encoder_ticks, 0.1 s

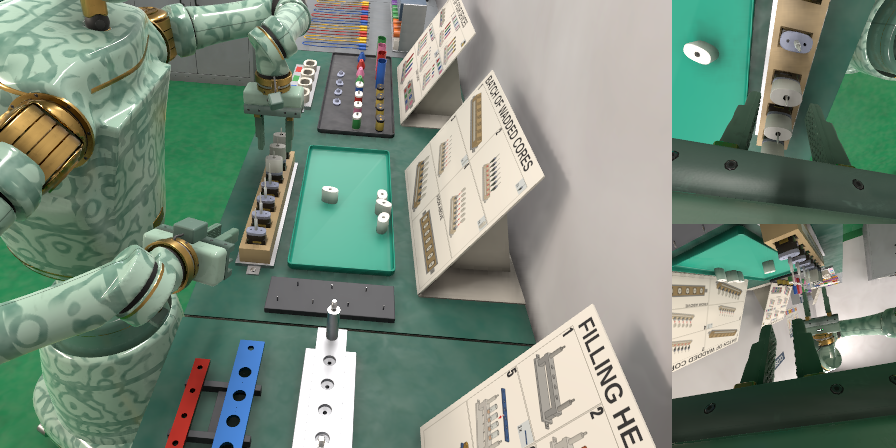R joints -32 66 45 135 152 -64 135, 359 -242 167, 26 91 -33, -96 28 1, 18. L joints 108 35 -84 128 -120 116 -37, 383 111 129, 1 0 -100, -100 3 -1, 46. Torso joints 227. Base. Camera 540 -873 678, -2 80 -60, 100 6 5
1681,2796,2561,3588,3773,1317,3589,18,3278,2451,1092,3510,680,3367,1627,46,227,0,0,2048

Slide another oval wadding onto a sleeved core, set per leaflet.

1681,2797,2560,3587,3773,1318,3589,18,3303,2439,1077,3437,693,3364,1539,46,227,0,0,2048
